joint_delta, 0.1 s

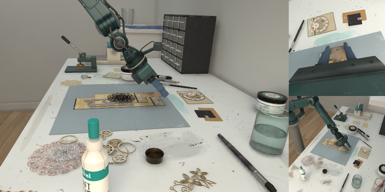R joints 3 60 88 -1 -10 0, 672 -33 52, 68 -3 -73, -4 -100 0, 43. Camera 459 -712 296, 20 91 -35, 98 -20 4

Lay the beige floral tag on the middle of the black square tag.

R522547391501547498499
